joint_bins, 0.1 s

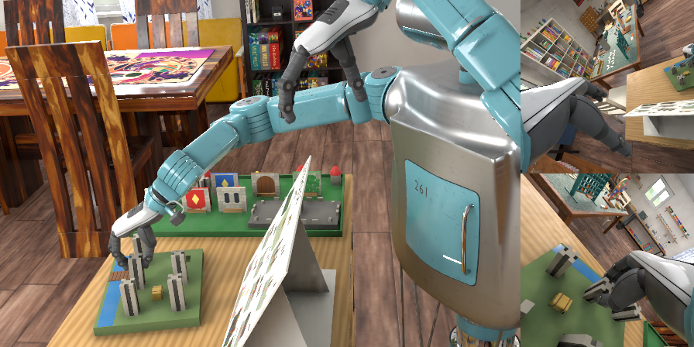R joints 84 43 -81 84 40 -76 71, 645 -317 79, 3 -8 -100, 89 -44 7, 21, tips 15 29 124, 21 64 125, 4 65 125. L joints 132 24 -64 94 88 -115 69, 433 99 474, 0 0 -100, -100 0 0, 96, tips 15 12 123, 21 -106 124, 4 -106 125. Torso joints 279. Base. Camera 859 812 734, -38 -84 -40, -89 44 -8

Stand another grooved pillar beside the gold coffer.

127 129 130 127 131 132 127 16 128 128 128 128 128 128 128 128 128 128 128 128 128 128 128 128 255 128 128 128 128 128 128 128 128 128 128 128 128 128
